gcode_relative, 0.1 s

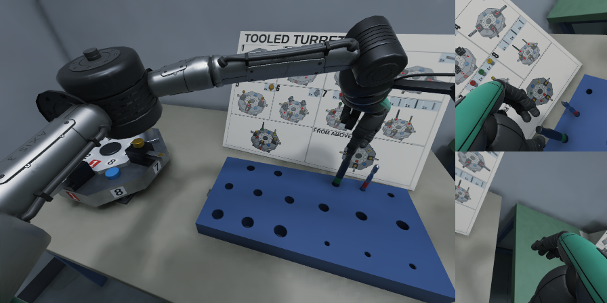R 372 -401 306, 0 1 -100, 90 -43 0, 96, tips 15 -12 123, 21 106 124, 4 106 125, -13 107 122, -28 104 102. L 532 -129 129, 0 1 -100, -86 50 1, 27, tips 15 -26 124, 24 -67 126, 6 -68 125, -10 -40 66, -21 -39 59. Base. Head 17 32. Camera 150 26 391, 73 25 -64, 29 -96 -4

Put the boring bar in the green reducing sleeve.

T2 G91 G1 X0.2 Y0.5 Z-11.1 A0.0 B0.0 C0.0 S26.6
